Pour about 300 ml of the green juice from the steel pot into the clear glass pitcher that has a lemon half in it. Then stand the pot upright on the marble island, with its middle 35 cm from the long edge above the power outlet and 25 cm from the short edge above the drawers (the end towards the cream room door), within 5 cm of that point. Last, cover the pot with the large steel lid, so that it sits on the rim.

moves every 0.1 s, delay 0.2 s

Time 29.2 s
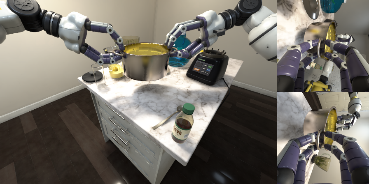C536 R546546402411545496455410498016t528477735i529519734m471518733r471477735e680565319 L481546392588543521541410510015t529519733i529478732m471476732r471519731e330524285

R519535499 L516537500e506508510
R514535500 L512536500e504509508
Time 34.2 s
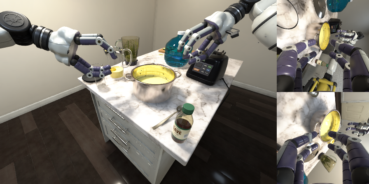C536 R567552410434575493431435468039t529468734i529532735m471532735r471467735e669553328 L465553387587544520543410510065t529546734i529455734m471455735r471545734e320530277

R483482518510492483500t500504499i500493498m500493498r500507498e456461519 L496487498
R482485520510492484500t500502500i500498500m500498500r500502500e455463517 L497489499
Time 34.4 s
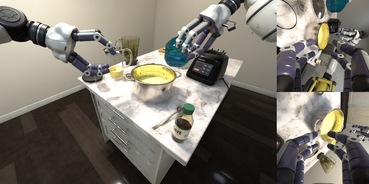C536 R565548413443582494426445460033t529471734i529530735m471529735r471470735e661545333 L464550386587544520543410510069t529548734i529453734m471453735r471547734e320529276

R480488524510492483500e453464514 L497491500
R480489526511493483500e455457508 L497490500
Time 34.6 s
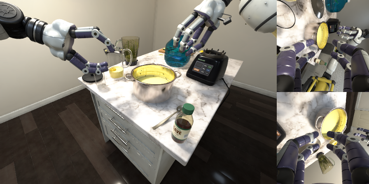C536 R562545417452588495424456452028t529472734i529526734m471526734r471474734e651538337 L464548386587544520543410510070t529548734i529453734m471452735r471548734e320528276

R478491529511493483500e451458507 L498491499
R478494531512493483500e450467507 L498494499
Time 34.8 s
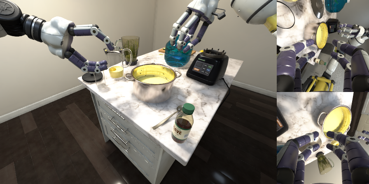C536 R558543423462592498423467445029t529473734i529527734m471527735r471472735e641530339 L463546386587544520543410510070t529548734i529453734m471452735r471548734e320528275

R475501539512493484500e444475509
R474506542512493484500e442481508 L499499500
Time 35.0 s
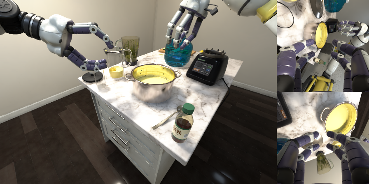C536 R555542429472596502424479438029t529473734i529528735m471528735r471472735e630523341 L463544386587544520543410510070t529548734i529452734m471452735r471548734e320527276

R475512545511494485500e440487507
R475518547511494487500e441493508 L500499500
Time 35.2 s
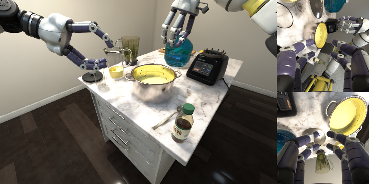C536 R551543436479598505426487434029t529473734i529528735m471528735r471472735e624520342 L463544386587544520543410510070t529548734i529452734m471452735r471548734e320527275

R478525547509496489500
R481531545508498492500
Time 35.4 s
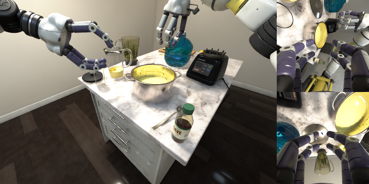C536 R546547447489599510430499429029t529473734i529528735m471528735r471472735e603517345 L463544386587544520543410510070t529548734i529452734m471452735r471548734e320527275

R484537541507499495500
R486541537
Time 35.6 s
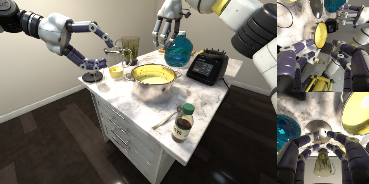C536 R542553456493599512431504427029t529473734i529528735m471528735r471472735e589519346 L463544386587544520543410510070t529548734i529452734m471452735r471548734e320527275

R491542530505501498500
R493540523
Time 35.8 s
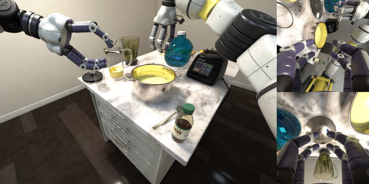C536 R539561463494599514432506427029t529473734i529528735m471528735r471472735e579523347 L463544386587544520543410510070t529548734i529452734m471452735r471548734e320527275

R497532515
R498524509502500499500
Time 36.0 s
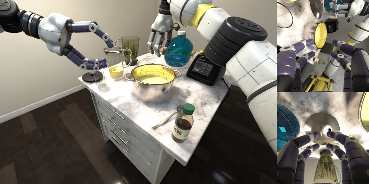C536 R538570467495599516432508427029t529473734i529528735m471528735r471472735e576527348 L463544386587544520543410510070t529548734i529452734m471452735r471548734e320527275

R499513505
hold
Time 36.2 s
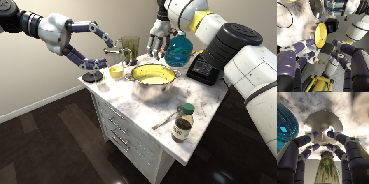C536 R538575469496599517432509428029t529473734i529528735m471528735r471472735e578530350 L463544386587544521543410510070t529548734i529452734m471452735r471548734e320527275

hold
L500500500
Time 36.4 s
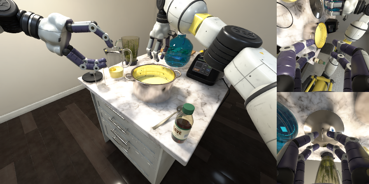C536 R538577470496598517432510428029t529473734i529528735m471528735r471472735e579531350 L463544386587544520543410510070t529548734i529452734m471452735r471548734e320527275

hold
hold
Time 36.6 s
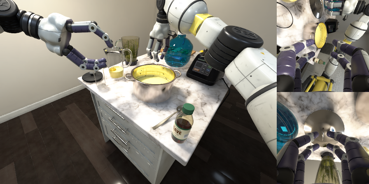C536 R538576470496598517432510428029t529473734i529528735m471528735r471472735e580531350 L463544386588544520543410510070t529548734i529452734m471452735r471548734e320527275

R500501501
R499501501
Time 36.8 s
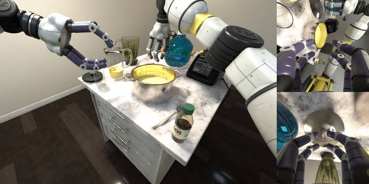C536 R538577470496598517432510428029t529473734i529528735m471528735r471472735e580531350 L463544386588544520543410510070t529548734i529452734m471452735r471548734e320527275

R499501501
hold
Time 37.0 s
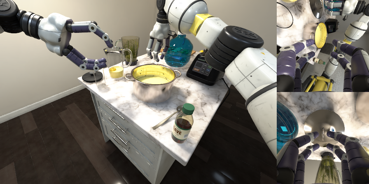C536 R538577470496598517432510428029t529473734i529528735m471528735r471472735e579531350 L463544386588544520543410510070t529548734i529452734m471452735r471548734e320527275

R500500500
hold
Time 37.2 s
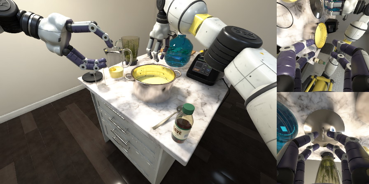C536 R538577470496598517432510428029t529473734i529528735m471528735r471472735e579531350 L463544386588544520543410510070t529548734i529452734m471452735r471548734e320527275

R500502500t500504500i500495500m500495500r500505500
R500508501
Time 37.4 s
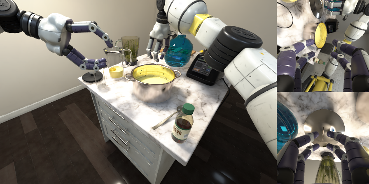C536 R538577470496598517432510428029t529473734i529528735m471528735r471472735e579531350 L463544386588544520543410510070t529548734i529452734m471452735r471548734e320527275

R500515502t500501500i500498499m500498499r500502499
R500521504t500507497i500490496m500490496r500510496
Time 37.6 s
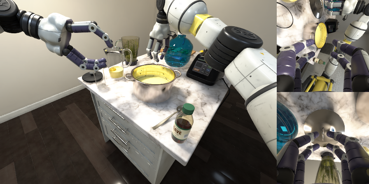C536 R537578470496598517432510428023t529476734i529524735m471524735r471475735e580532351 L463544386588544520543410510070t529548734i529452734m471452735r471548734e320527275

R499523504t500502499i500497499m500497499r500503499e505509504
R498524504t500506499i500491498m500491498r500509498e504509503 Le500497500
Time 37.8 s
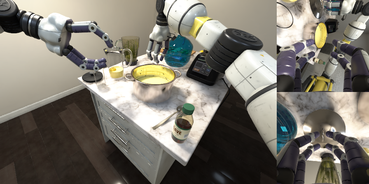C536 R537582471496598517432510428020t529476734i529522733m471522733r471477733e582534351 L463544386587544520543410510070t529548734i529452734m471452735r471548734e320527275

R499522504500500500500t500508498i500488496m500487496r500513496
R499518503t500509497i500487495
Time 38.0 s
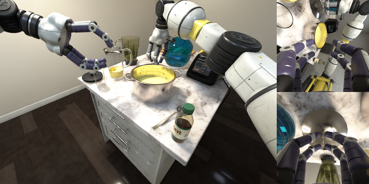C536 R537587472496598517432510428013t529480733i529519733m471518733r471481733e582536352 L463544386587544520543410510070t529548734i529452734m471452735r471548734e320527275

R500512502t500495502i500508503m500509503r500492503
R500508501t500491504i500514506m500514505r500487505
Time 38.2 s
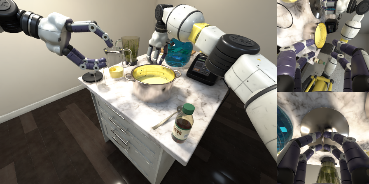C536 R537591473496598517432510428000t529486731i529511730m471510730r471489730e583538353 L463544386588544520543410510070t529548734i529452734m471452735r471548734e320526275

Rt500498501i500503502m500502502r500498502
Rt500504499i500495499m500494499r500505499
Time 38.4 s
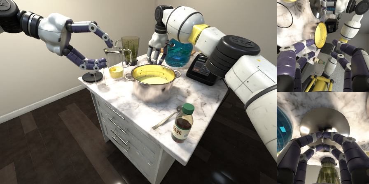C535 R537591473496598518432510428007t529482733i529515732m471514732r471485732e584538353 L463544386588544520543410510070t529548734i529452734m471452735r471548734e320526275

Rt500506498i500491497m500490497r500509497
Rt500504499i500494498m500493498r500507498
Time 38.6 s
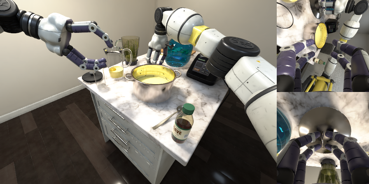C536 R537593473496598517432510428010t529482733i529517733m471516733r471483733e584539353 L463544386588544520543410510070t529548734i529452734m471452735r471548734e320526275

Rt500504499i500494498m500493498r500508497
Ri500493498m500492497r500509497
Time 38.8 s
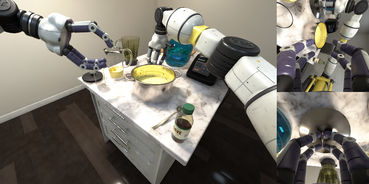C536 R537593473496598517432510428006t529484733i529515732m471514733r471483733e584539353 L463544386587544520543410510070t529548734i529452734m471452735r471548734e320526275

Rt500504498i500492497m500491496r500510496
Rt500505498i500491497m500490496r500511496
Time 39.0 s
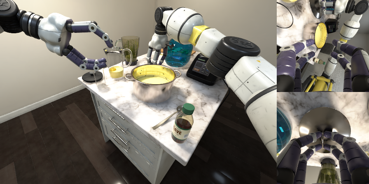C536 R537593473496598517432510428005t529484733i529515732m471514733r471484733e584539353 L463544386588544520543410510070t529548734i529452734m471452735r471548734e320526275

Ri500490497m500489496r500512496
Rt500506498i500489496m500488495r500513495
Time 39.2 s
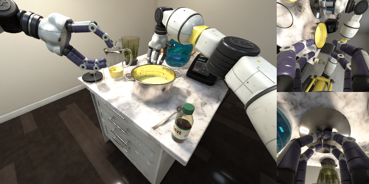C536 R537593473496598517432510428004t529485733i529514732m471514733r471484733e584539353 L463544386588544520543410510070t529548734i529452734m471452735r471548734e320526275

Rt500507497i500489495m500487495r500514494
R500497500i500488495r500515494
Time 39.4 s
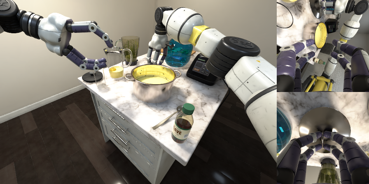C536 R537593473496598517432510428004t529485733i529514733m471514733r471484733e584539353 L463544386588544520543410510070t529548734i529452734m471452735r471548734e320526275

R500489498t500508496i500487494m500485493r500516493
R499478496t500509496i500486494m500484493r500517493
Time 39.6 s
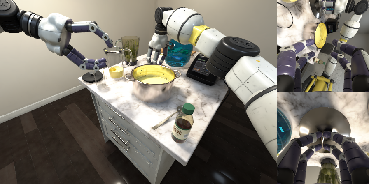C536 R537593473496598517432510428003t529485733i529514732m471514733r471484733e584539353 L463544386588544520543410510070t529548734i529452734m471452735r471548734e320526275

R499465492i500485493m500483492r500518492
R498455489t500510496i500484493m500482492
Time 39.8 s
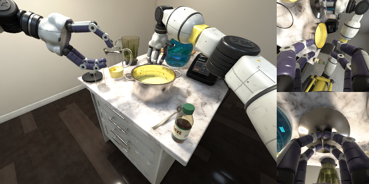C536 R537591472496598517432510428003t529485732i529514732m471514733r471485733e584538352 L463544386587544520543410510070t529548734i529452734m471452735r471548734e320526275

R497449486t500511495i500483492m500481491r500519491
R496448480i500482492m500480491r500520491
